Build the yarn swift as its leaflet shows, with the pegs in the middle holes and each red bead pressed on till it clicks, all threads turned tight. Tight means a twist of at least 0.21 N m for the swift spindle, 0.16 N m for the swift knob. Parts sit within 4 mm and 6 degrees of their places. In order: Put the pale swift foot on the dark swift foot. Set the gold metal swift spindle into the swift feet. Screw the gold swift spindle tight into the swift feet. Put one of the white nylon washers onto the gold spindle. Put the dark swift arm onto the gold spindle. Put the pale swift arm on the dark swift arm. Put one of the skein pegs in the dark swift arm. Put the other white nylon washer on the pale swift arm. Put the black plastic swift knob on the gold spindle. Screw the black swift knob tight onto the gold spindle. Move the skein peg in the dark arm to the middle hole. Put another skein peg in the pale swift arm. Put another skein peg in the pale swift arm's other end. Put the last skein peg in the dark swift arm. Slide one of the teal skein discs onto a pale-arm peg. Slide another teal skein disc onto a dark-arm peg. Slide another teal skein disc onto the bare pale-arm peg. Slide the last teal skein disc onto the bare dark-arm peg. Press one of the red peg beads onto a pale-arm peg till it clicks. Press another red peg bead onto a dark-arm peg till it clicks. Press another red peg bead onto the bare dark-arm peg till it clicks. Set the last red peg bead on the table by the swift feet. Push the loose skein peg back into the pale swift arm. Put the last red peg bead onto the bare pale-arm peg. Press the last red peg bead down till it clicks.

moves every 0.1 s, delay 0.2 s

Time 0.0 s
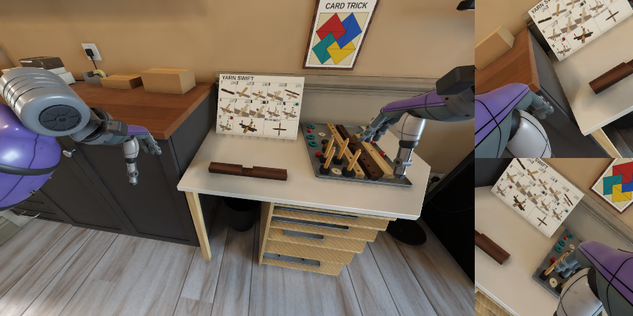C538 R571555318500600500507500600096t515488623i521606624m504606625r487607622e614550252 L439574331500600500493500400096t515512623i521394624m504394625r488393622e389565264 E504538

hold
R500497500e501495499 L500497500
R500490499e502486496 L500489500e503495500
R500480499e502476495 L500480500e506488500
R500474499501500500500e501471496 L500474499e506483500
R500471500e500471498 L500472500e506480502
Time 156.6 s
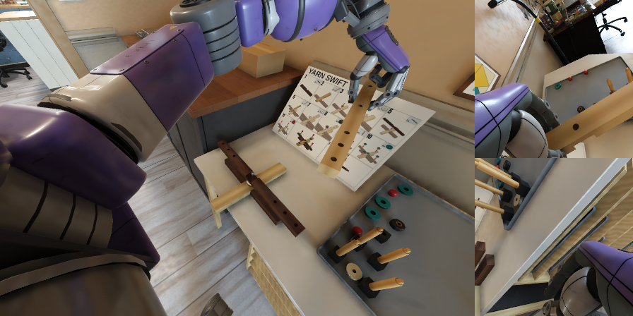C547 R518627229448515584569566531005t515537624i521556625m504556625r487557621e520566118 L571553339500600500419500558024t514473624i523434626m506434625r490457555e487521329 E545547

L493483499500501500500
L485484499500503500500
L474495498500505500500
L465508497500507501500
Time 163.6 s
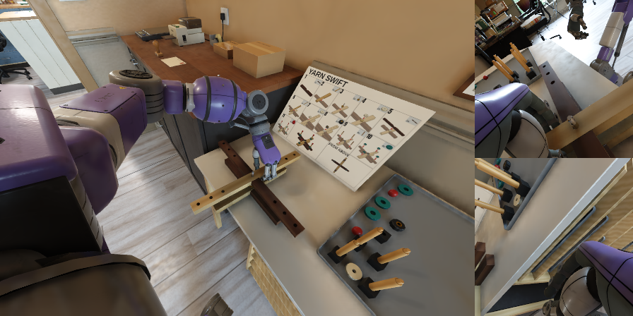C547 R518627229448515584569566531005t515537624i521556625m504556625r487557621e520566118 L518616335495600498447500585024t515473624i523434626m506434626r490457555e446548333 E545547

Lt500501500i500498500m500498500
Lt500500499i500498500m500497500
Lt500501500i500498500
L500499500t500505500i500494500m500494500r500501502
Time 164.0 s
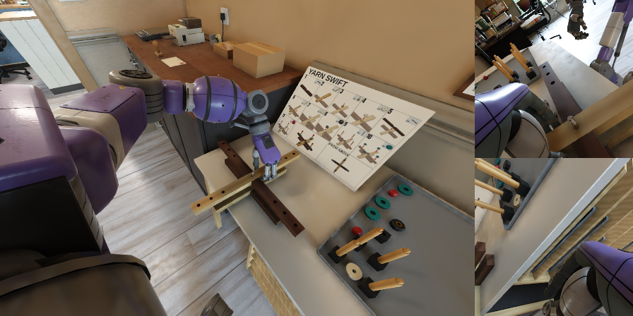C547 R518627229448515584569566531005t515537624i521556625m504556625r487557621e520566118 L518616335495600498447500585028t515476625i524432626m506433626r490457555e446548333 E545547

L500496500r500501505
L500488500501500499500t500503500i500497500m500497500r500501506e496492501
L500478500501500497500r500501505e493488501
L499473499501500497500r500501505
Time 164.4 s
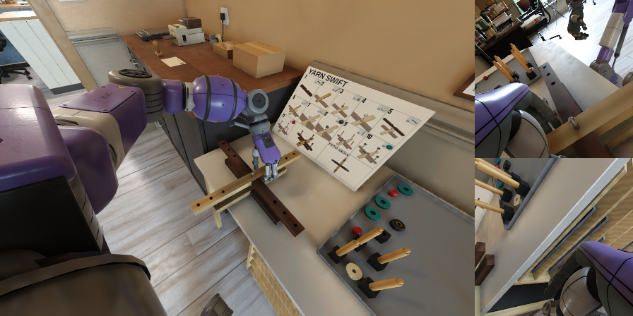C547 R518627229448515584569566531005t515537624i521556625m504556625r487557621e520566118 L518615335495600498447499585038t515480624i524427626m506427626r490458559e445548333 E545547

L499475500501500497500r500501504
L500484500r500501503
L500493500
L500498500500500500500r500500501
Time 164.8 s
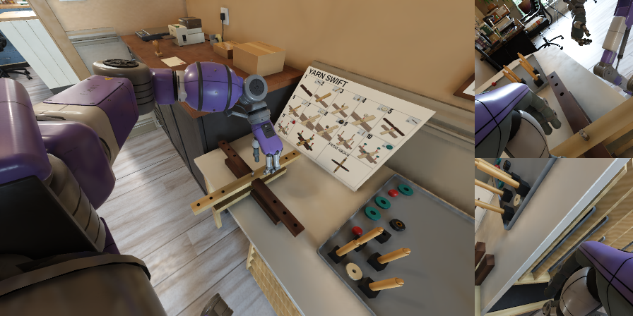C547 R518627229448515584569566531005t515537624i521556625m504556625r487557621e520566118 L518605336500600500447500585038t515480624i524427626m506427626r490459565e442543333 E545547

hold
hold
L504498495t500495500i500507499m500506499
L508495490500499500500
L515491480500497500500t500495500i500506500m500506500
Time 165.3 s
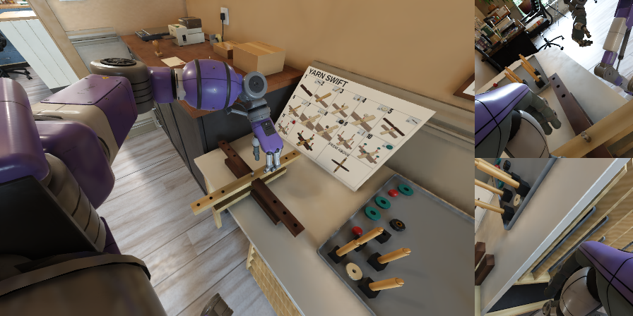C547 R518627229448515584569566531005t515537624i521556625m504556625r487557621e520566118 L518604335500600500447500585038t515480624i524427626m506427626r490460566e441542333 E545547

L521488472500495500500t500496500
L526486465500495500500t501494499i500502500m500502500r500500499e511493503
L529486462500494500500t500499500i500500499m500501500r500501500
L530486460500494500500t500499500i500499500r500500501
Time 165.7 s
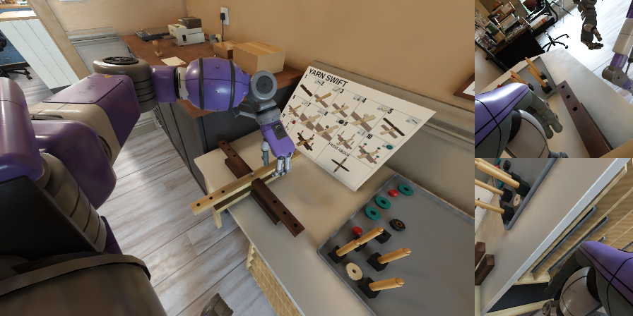C547 R518627229448515584569566531005t515537624i521556625m504556625r487557621e520566118 L525600326500600500443500582025t515474624i524434626m506434626r490460566e443542333 E545547

L530488460500494499500i500499500r500500501
L531490460500494499500m500499500
L532491459500494499500e530495502
L531493459500494500500e533494501
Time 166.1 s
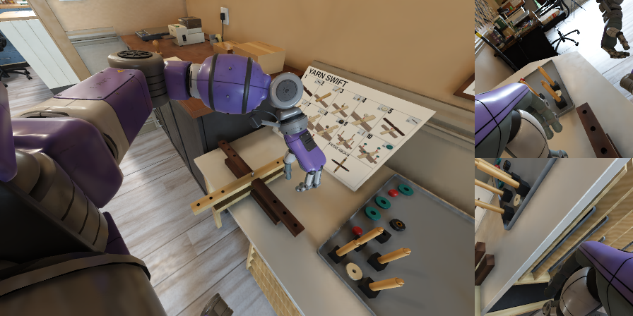C547 R518627229448515584569566531005t515537624i521556625m504556625r487557621e520566118 L537594310500600500436500577024t515472624i524433625m506434625r490460567e450540335 E545547

L531495458500493500500e534493500
L531497459499493499500e538494497
L530498460499494499500
L528502463500494499500
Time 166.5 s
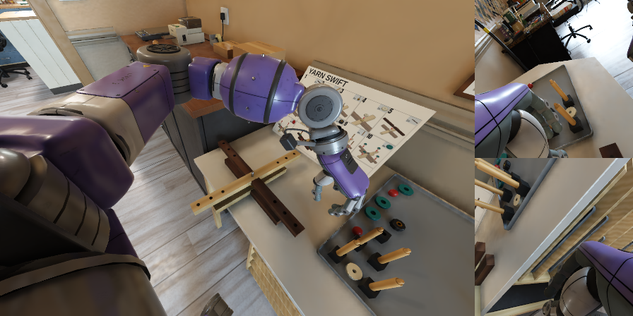C547 R518627229448515584569566531005t515537624i521556625m504556625r487557621e520566118 L550592293499600501429499571024t515472624i524434625m506433625r490460567e464537335 E545547

L523505470500495500500
L515506480500497500500
L508506490
L503504496500499499500
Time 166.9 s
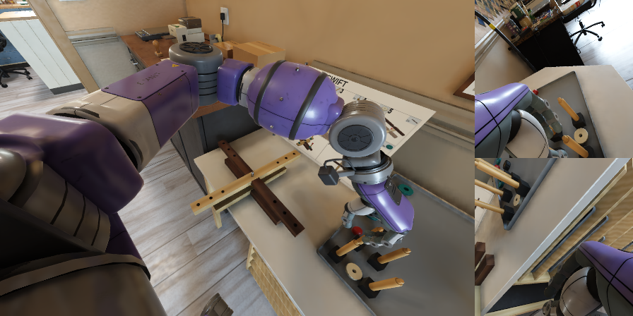C547 R518627229448515584569566531005t515537624i521556625m504556625r487557621e520566118 L561593279499600500424499565024t515472624i524434625m506433625r490460567e479536333 E545547

L501502498
L500501499
hold
hold
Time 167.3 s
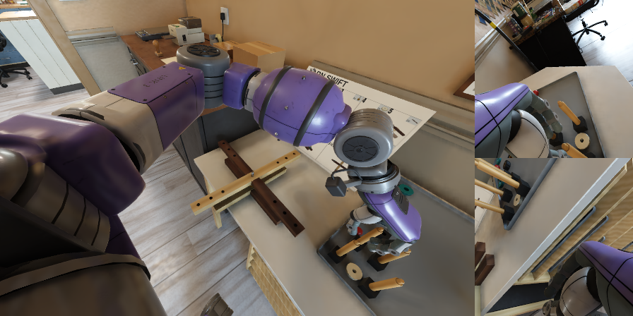C547 R518627229448515584569566531005t515537624i521556625m504556625r487557621e520566118 L562594277500600500423500564024t515472624i524434625m506433625r490460567e482537332 E545547

hold
L500503500
L501508500
L501517500e502506499
L501524500e501511499
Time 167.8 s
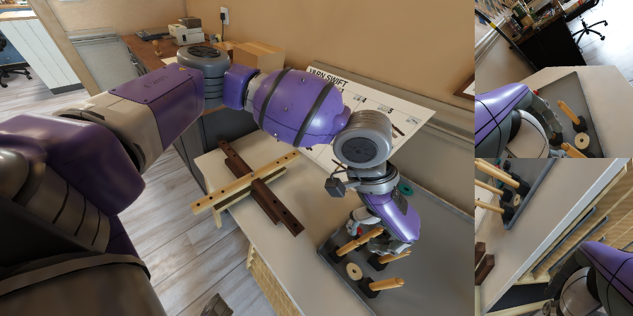C547 R518627229448515584569566531005t515537624i521556625m504556625r487557621e520566118 L562596277500600500423500564024t515472624i524434625m506433625r490460567e482538332 E545547

L500530500e502514498
L500532500e501516498
L500531500e502516497
L500528500t500498500i500502500m500503500e502515497
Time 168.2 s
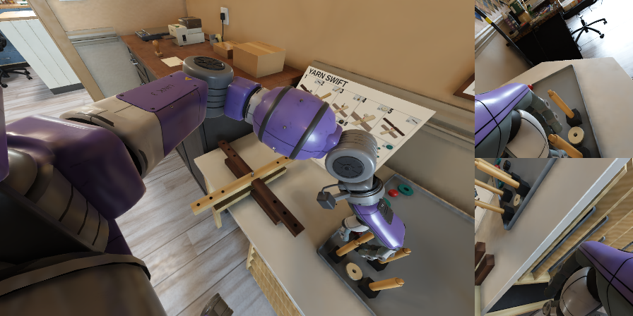C547 R518627229448515584569566531005t515537624i521556625m504556625r487557621e520566118 L563605277500600500423500564024t515472624i524434625m506433625r490460567e483542331 E545547

L500521500t500497500i500501500m500502500r500500499
L499513500t500493499i500503500m500504499r500500497
L500505500t499500500i500499500m500501500r500500499
Lt500497499i500502500m500503499r500500499
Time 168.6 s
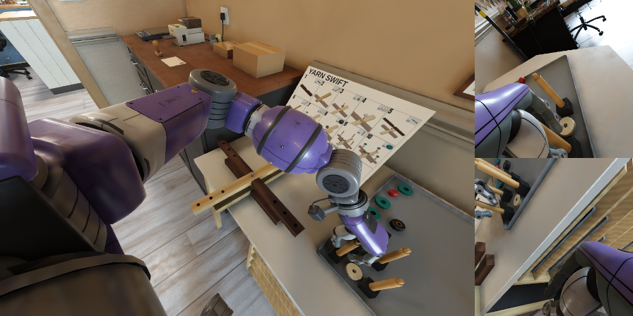C547 R518627229448515584569566531005t515537624i521556625m504556625r487557621e520566118 L563616277500600500423500564020t515470624i524435625m506435625r490460566e484548330 E545547

Lt500503500i500501500m500499500r500500502
Lt500500501m500502500
Lt500498501i500504500m500504501r500500501
Li500504500
Lt500495500i500504500m500505500
